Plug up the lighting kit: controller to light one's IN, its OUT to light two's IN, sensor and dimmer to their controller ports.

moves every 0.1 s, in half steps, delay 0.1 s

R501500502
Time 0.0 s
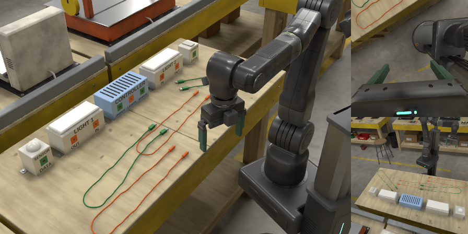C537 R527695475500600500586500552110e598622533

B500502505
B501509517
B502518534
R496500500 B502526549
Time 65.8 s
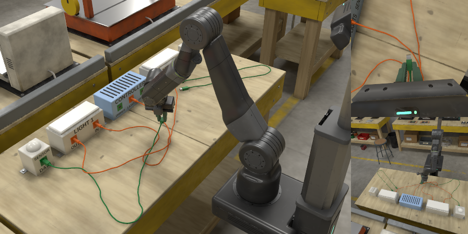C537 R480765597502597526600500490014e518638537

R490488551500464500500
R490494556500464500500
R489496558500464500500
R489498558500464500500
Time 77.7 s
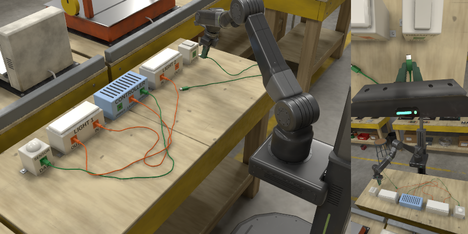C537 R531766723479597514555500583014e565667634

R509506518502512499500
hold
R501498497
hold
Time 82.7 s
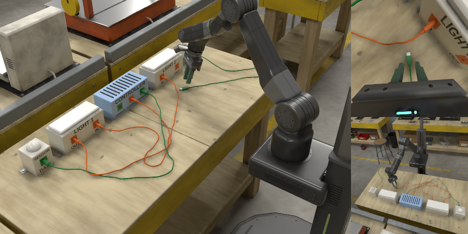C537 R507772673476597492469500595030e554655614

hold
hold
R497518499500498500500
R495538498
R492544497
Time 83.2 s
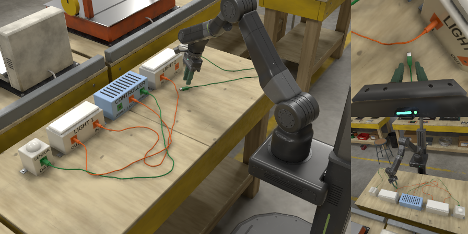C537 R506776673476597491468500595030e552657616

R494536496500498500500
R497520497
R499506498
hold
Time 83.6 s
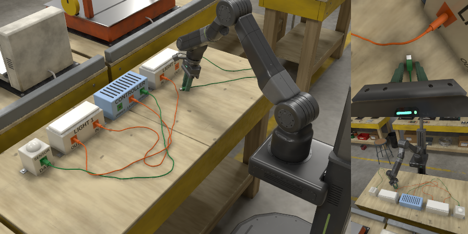C537 R505781673476597491467500594030e550660617

R501498497500500500470
hold
hold
hold
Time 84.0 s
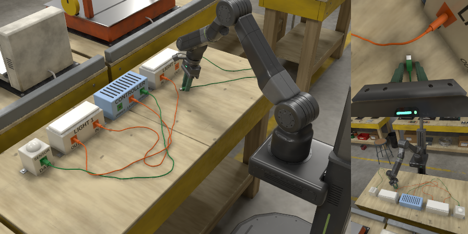C537 R505781673476597491467500594014e550660617

hold
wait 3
R501476497500506500500
R499452496501514502500
R489430487503522501500
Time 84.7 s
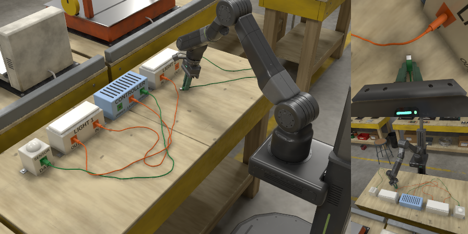C537 R505776673475597492472500596014e551657615

R476426473500530500500
R457442452499532498500
R443468437500530500500
R435486429500530500500
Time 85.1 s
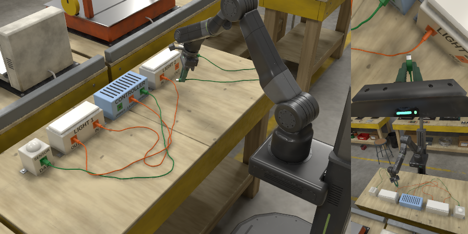C537 R498765666474597498491500600014e551649604

R434494425500528500500
R433498423500528500500
R434496425501528502500
R434496425499528503500
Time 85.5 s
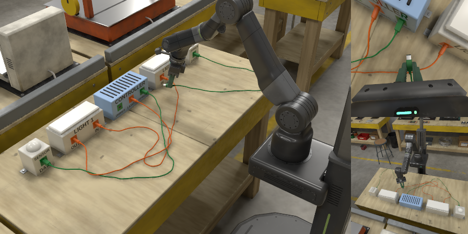C537 R481764648475597504515499599014e545647593

R434496425498526501500
R434498425500526500500
R434498425500528500500
R435498427500528500500
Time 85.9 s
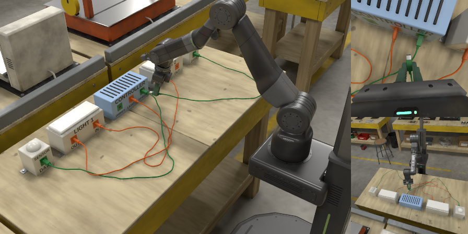C537 R468764634476597509532500595014e538648583

R435498427500528500500
R434506431501528502500
R435514440499528503500
R448522456498522501500
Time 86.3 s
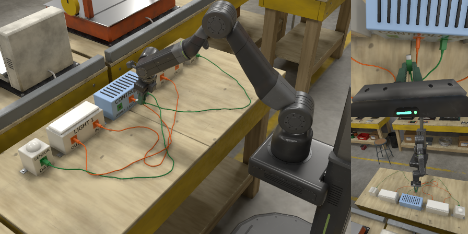C537 R452765617478597514553500584014e530653574

R463520472500516500500
R481512486
R494502496
hold
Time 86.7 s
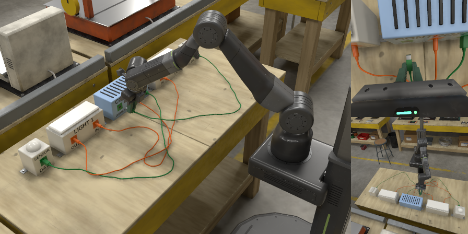C537 R446769613480597516559499580014e526657572

hold
hold
hold
R505498502
hold
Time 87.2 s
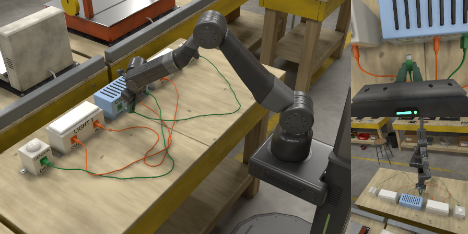C537 R446768613479597516559500581014e526657572

hold
hold
R487504511500502500500
R471510520
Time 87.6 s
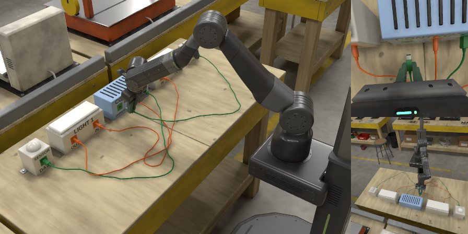C537 R445769614479597516560500580014e525658573

R470510523
R477502518499500503500
R484498513
R485498512
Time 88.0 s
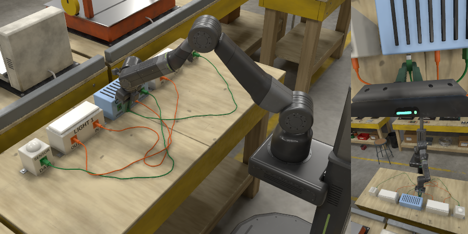C537 R440770618479597515560500580014e521662575

R485498512
R486498514
R484498515503500503500
R481498516505500507500
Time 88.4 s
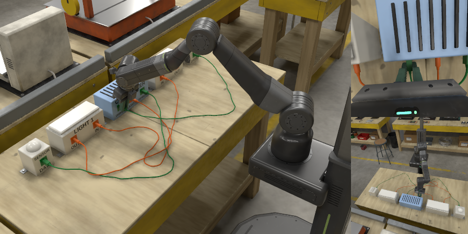C537 R438770620480597515560500580014e520665576

hold
R489498511
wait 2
R494498507
R499498503504500505516
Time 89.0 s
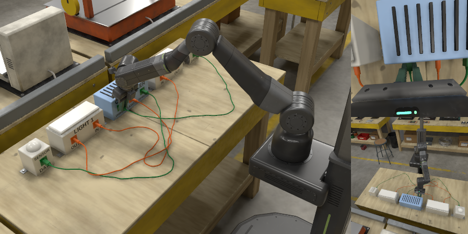C537 R437770620479597515560500580014e519665576

R501498502
hold
hold
R503498501501502502500
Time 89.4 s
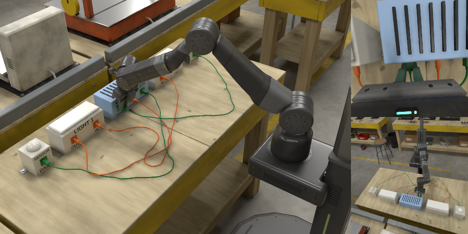C537 R436770621478596517560500580030e520665576

hold
R504492499
R509472496
R518450491
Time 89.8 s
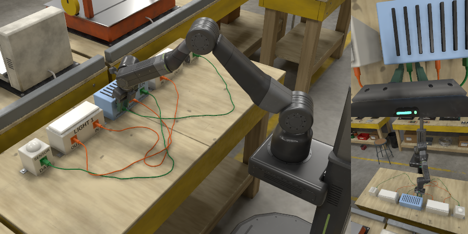C537 R437769620478596517560500580030e521663575

R532428479499500498500
R547418466
R558418457497500499500
R562428456
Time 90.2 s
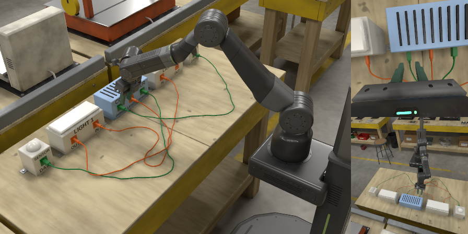C537 R444754615478596517560500580030e532650571

R552442464499500498500
R539458474
R522478485
hold
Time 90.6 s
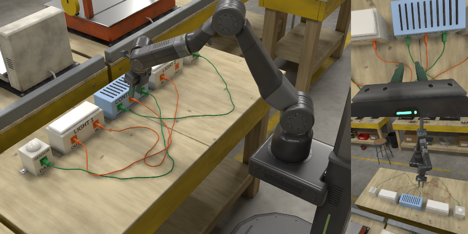C537 R454743607479596516560500580030e542642567

hold
R503498501
hold
hold
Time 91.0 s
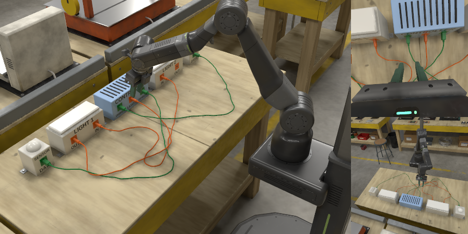C537 R454743608479596516560500580030e542642567

hold
hold
hold
hold
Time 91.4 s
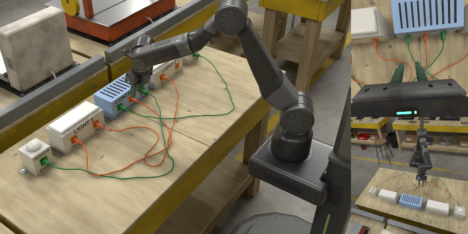C537 R454743608479596516560500580030e542642567

hold
hold
hold
hold
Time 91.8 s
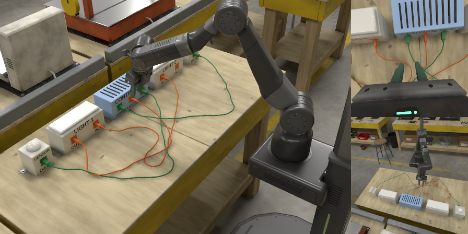C537 R454743608479596516560500580030e542642567

done
